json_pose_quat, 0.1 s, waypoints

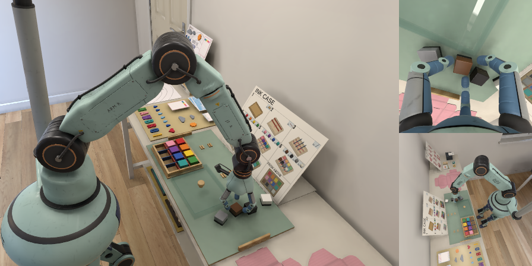R 455 -171 44, 0 1 -100, 100 -7 0, 51, tips 0 -33 146, 29 17 146, -29 16 147. Base. Camera 12 -705 836, 38 71 -59, 90 -44 4
{"arm": {"position": [0.455, -0.171, 0.044], "rotation": [0.001, -0.732, -0.681, -0.003], "gripper": 0.051, "thumb": [0.000, -0.033, 0.146], "index": [0.029, 0.017, 0.146], "middle": [-0.029, 0.016, 0.147]}, "base": [0.000, 0.000, 0.000]}

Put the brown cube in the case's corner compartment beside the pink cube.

{"arm": {"position": [0.454, -0.171, 0.039], "rotation": [-0.001, -0.734, -0.679, -0.004], "gripper": 0.025, "thumb": [0.000, -0.026, 0.146], "index": [0.022, 0.013, 0.146], "middle": [-0.020, 0.012, 0.147]}}
